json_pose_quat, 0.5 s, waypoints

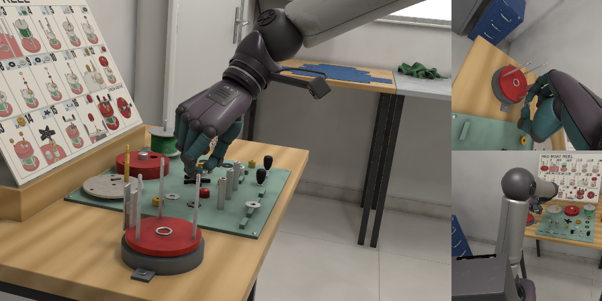R 552 -139 85, 23 -10 -97, 60 80 7, 4, tips 17 33 106, 18 58 108, 6 45 63, -10 43 56, -22 42 51. Base. Camera 588 554 339, -10 -95 -29, -99 8 8
{"arm": {"position": [0.552, -0.139, 0.085], "rotation": [0.127, 0.320, 0.939, -0.008], "gripper": 0.004, "thumb": [0.017, 0.033, 0.106], "index": [0.018, 0.058, 0.108], "middle": [0.006, 0.045, 0.063], "ring": [-0.010, 0.043, 0.056], "little": [-0.022, 0.042, 0.051]}, "base": [0.000, 0.000, 0.000]}

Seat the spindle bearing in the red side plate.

{"arm": {"position": [0.601, -0.075, 0.095], "rotation": [0.128, 0.145, 0.981, 0.017], "gripper": 0.000, "thumb": [0.017, 0.038, 0.104], "index": [0.019, 0.051, 0.105], "little": [-0.021, 0.041, 0.052]}}
